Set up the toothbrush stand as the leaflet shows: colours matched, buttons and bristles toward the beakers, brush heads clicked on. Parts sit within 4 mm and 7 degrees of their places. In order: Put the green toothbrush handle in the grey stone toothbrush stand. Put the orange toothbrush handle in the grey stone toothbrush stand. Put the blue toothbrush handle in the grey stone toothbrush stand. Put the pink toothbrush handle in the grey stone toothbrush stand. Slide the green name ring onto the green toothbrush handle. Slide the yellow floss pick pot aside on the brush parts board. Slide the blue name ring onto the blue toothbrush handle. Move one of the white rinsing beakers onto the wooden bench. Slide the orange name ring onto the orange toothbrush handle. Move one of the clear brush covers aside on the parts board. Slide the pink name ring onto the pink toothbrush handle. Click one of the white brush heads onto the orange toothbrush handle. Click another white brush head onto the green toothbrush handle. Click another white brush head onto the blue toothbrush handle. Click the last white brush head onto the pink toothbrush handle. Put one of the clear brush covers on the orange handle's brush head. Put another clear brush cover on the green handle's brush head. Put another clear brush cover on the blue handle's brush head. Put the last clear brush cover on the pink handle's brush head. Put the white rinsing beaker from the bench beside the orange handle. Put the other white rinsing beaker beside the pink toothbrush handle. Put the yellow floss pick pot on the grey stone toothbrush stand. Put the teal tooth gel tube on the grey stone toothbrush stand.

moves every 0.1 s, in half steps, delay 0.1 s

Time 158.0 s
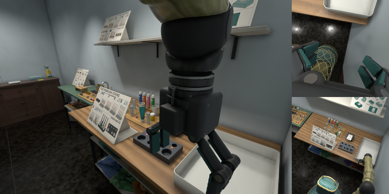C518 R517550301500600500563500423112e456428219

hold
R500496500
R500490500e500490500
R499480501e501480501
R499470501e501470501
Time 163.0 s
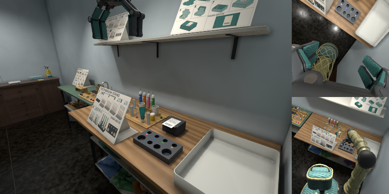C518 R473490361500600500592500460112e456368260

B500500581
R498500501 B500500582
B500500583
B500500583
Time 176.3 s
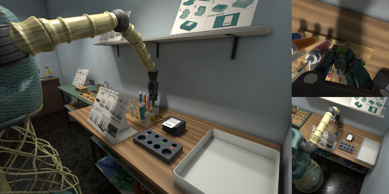C518 R512599536500600500570501429025e462457465

R499418481
R497410461499500498500
R499412442
R500428427500498500500e506418438
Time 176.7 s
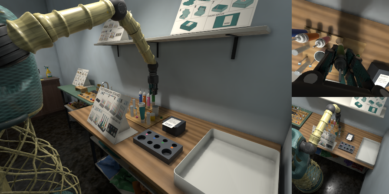C518 R512581529501600501570500429025e460440458

R503456410
R506482396
R506500393
R505506395
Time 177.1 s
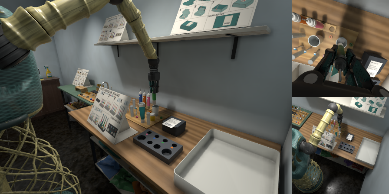C518 R514575508501600501571500429025e464427444

R504510393498498501500
R504510393
R504512393
R505512395
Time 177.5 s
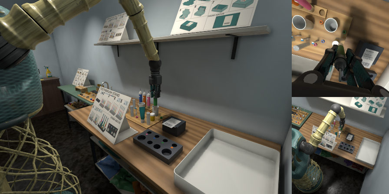C518 R515578481501600501571501430025e468422430

R506514396
R506514396
R508516395498498501500
R510516396
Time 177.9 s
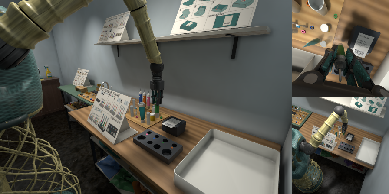C518 R517581461500600501572501430025e473420417

R513518396
R516518397
R519518397499498498500
R517516398e522508429
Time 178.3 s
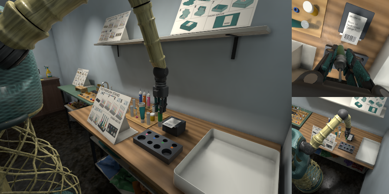C518 R521586435500600501573500431025e478421403

R516514407e519508429
R514512418e515508441
R510508440e509506460
R505504462e504504478
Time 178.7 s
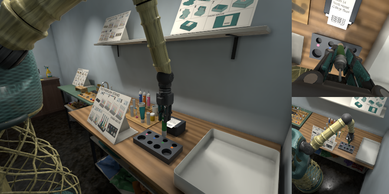C518 R524589419501600501573500431025e482422389

R500500483e500502493
hold
hold
hold
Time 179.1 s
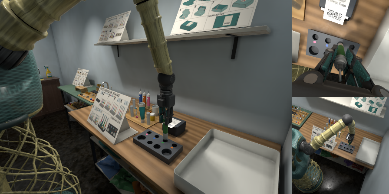C518 R524589418501600501573500431025e482422388

hold
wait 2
R497498502
hold
hold
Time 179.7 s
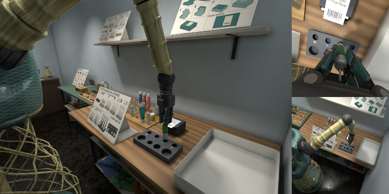C518 R524589418501600501573500431025e482422388

hold
R499512503
R501524504
R502526503
R501518502
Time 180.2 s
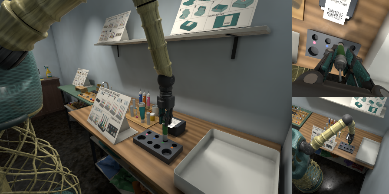C518 R524593418500600500573500431025e484426390

hold
hold
R498496501
hold
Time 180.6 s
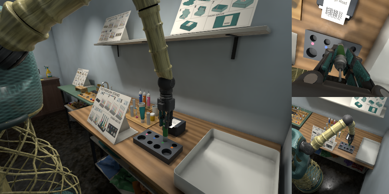C518 R525594418501600501573500431025e484426390

R500502500
R500512500
R498522501
R498524501
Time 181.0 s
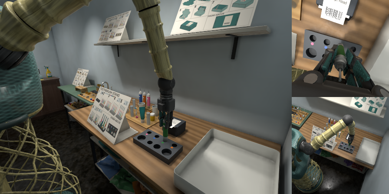C518 R525597418501600501573500431025e485429391

R498520501
R497510499
hold
hold
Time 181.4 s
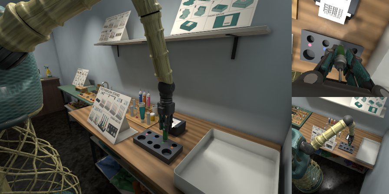C518 R525600418501600501573500431025e486431392

hold
R498500501500500500512
hold
hold
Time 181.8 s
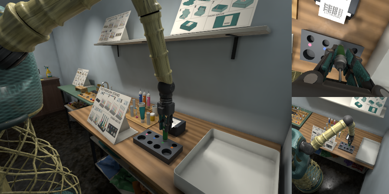C518 R525600418501600501573500431038e486431392

hold
R500494500
R500472500
R499446503
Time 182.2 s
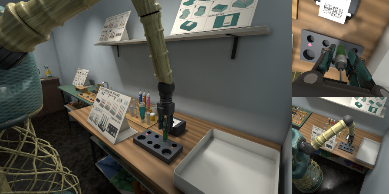C518 R525598418501600501573500431038e485429391

R505422511
R516410523
R527424542499500503500
R532448563
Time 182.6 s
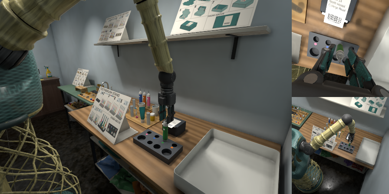C518 R528581423500600501573500431038e479419388

R519476584498502501500
R502496598
R481506603
R467510600
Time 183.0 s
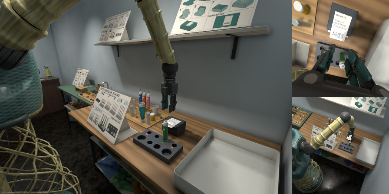C518 R530579441500600500572500431038e478420402

R462508597
R462506597502502499500
R463502598
R463496598
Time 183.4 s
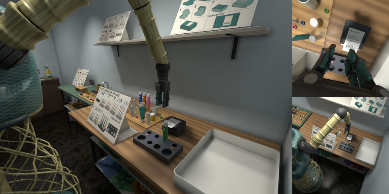C518 R522580462500600500571500430038e473422419

R465492600
R466490599e478508556
R466492599
R468494598503502501500
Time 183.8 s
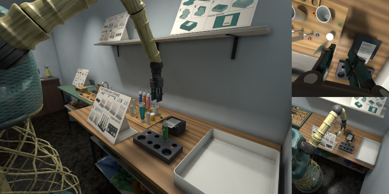C518 R514579484500600500571500430038e468423433

R466496599
R465496600500502500500
R462494599
R458496594
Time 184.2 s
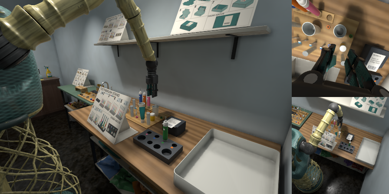C518 R505578508500600500570500429038e461427447

R452492592
R447490588
R444488587
R444490588
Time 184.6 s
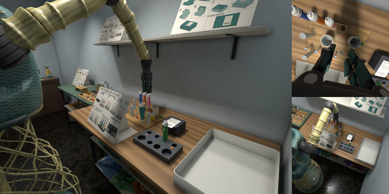C518 R494576528500600500570500429038e451429459

R454494592
R473498594500502500500
R500504588e492548537
R520508574
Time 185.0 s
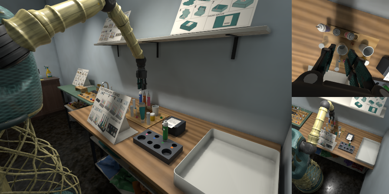C518 R487575546500600500570500428038e445437470

R527510549
R522508528
R511502512
R502498503
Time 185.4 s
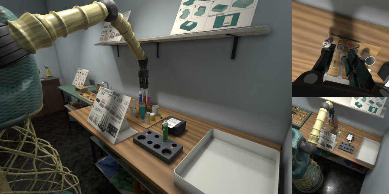C518 R492577556500600500570500428038e447445473

hold
hold
hold
R500500500
R500500500
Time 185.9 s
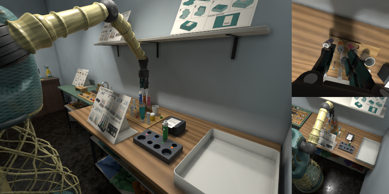C518 R492577556500600500570500428038e447445473

R502500499
hold
hold
hold
R497522499
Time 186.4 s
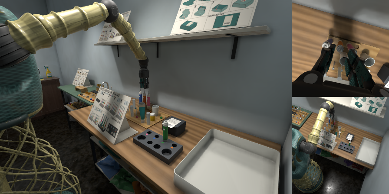C518 R493578556500600500570500428038e447445473

R496548498
R497572499
R501578502
R500572500
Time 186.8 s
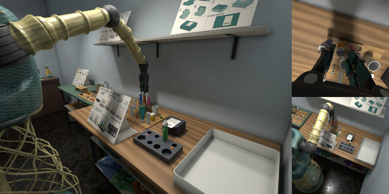C518 R492591556500600500570500428038e449454476

R499554498502500499500
R497536499
R498520501
R498510501
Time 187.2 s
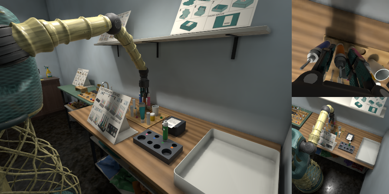C518 R492601556500600501569500428038e449461478

hold
hold
R500498500500500500463
hold
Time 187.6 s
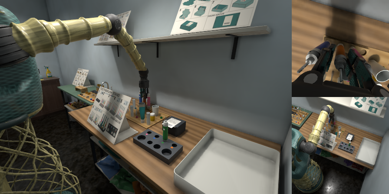C518 R492601556500600501569500428034e449461478

hold
hold
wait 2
R499472498
R498442497
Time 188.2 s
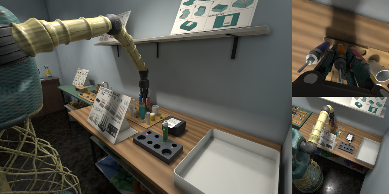C518 R492600556500600500569500428025e449459477

R495416482
R492408460
R497412439
R504428422
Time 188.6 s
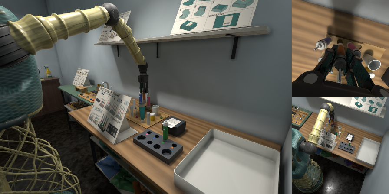C518 R491583550501600501570500428026e448441470

R515454409
R527476401e531448435
R536496397498498501500
R542506396
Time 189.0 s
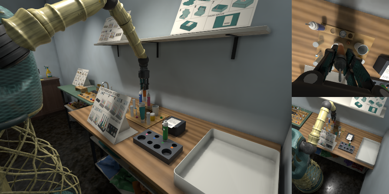C518 R495574530501600501570500428025e453428457

R542508398
R540506399
R538502401
R537500399
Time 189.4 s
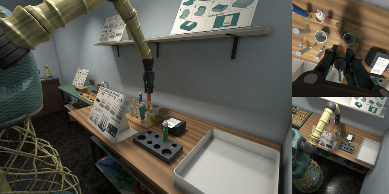C518 R506576505500600501570501429025e461424444

R536500397
R536500397500498500500
R537500399
R537500399
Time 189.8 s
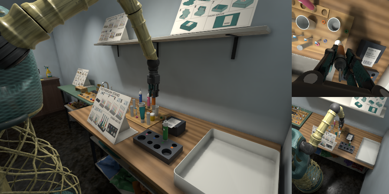C518 R513576485500600501571501429025e468420429

R536502397
R537504399
R537504399e528500427
R537506399e526502426
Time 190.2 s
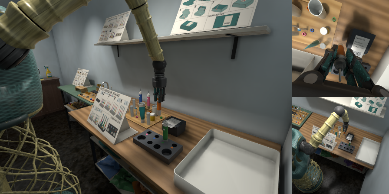C518 R522577463500600501571501429025e474419413

R538506401498498501500e525506427
R538508401e523508428
R541508401e522510429
R541510401499500498500e519512429
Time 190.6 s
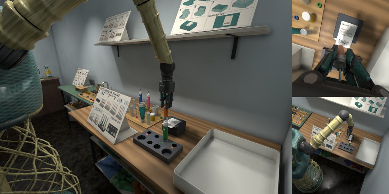C518 R531579441499600501572501430025e480421396

R534516401
R527522401
R511526410
R494530421499498498500
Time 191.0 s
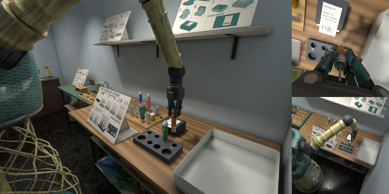C518 R538584416500600501572501430025e484425381

R486524444
R486514466
R493504486
hold
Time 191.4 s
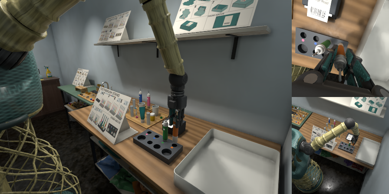C518 R536588408501600501572500431025e484426377

hold
hold
hold
R497496502
hold
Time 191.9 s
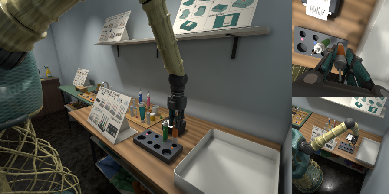C518 R536588408500600501572500431025e484426377

hold
hold
R498510501
R497522502500502500500
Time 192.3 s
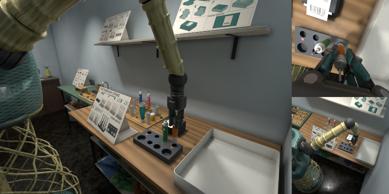C518 R536590408500600501572500431025e485426377

R498524501
R498518501
R498512501
R498508501
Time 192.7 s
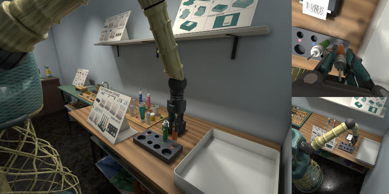C518 R536594408500600501572500430025e486430379

R498504501
hold
hold
R498512501
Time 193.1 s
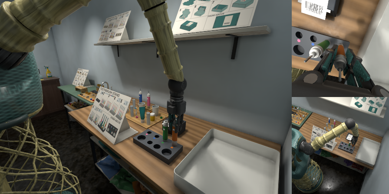C518 R536595408500600501572500430025e487430379

R498524501
R498526501
R499520498
R497510499
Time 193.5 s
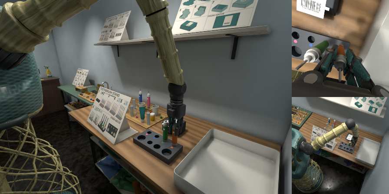C518 R536600408500600500572500430026e489434381

hold
hold
hold
R498500501501500502511
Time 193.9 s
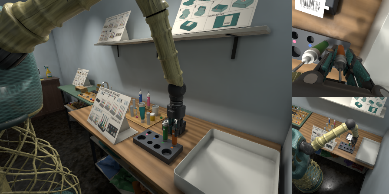C518 R536600408501600500572500430025e489434381

hold
hold
hold
R498484501
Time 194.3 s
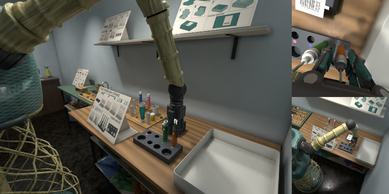C518 R536600408500600501572501430037e489435380

R500458500
R499428503
R496406508
R496400522500502500506e460434488
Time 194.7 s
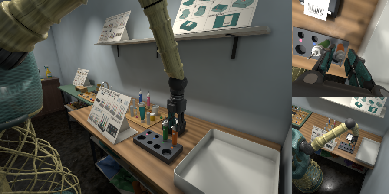C518 R536587409500600501572501430037e483424377

R493412539e463444503
R487436562e472458529
R478462584498500501500e480474552
R471484598
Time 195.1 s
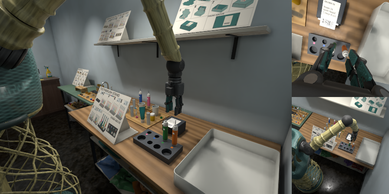C518 R532572424500600501571500430043e477415383

R464498603
R461504602
R463508601
R463510601
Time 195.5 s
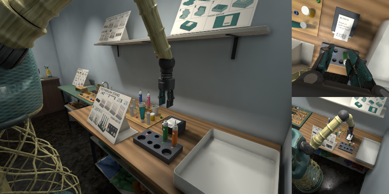C518 R525573444500600500571500429043e474414401

R465508600
R466506602
R466504602
R464504603
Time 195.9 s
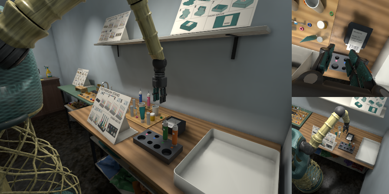C518 R516575469500600500571500429043e470416418

R464502603
R463502601500502500500
R462502599e479516561
R463500601e478516556
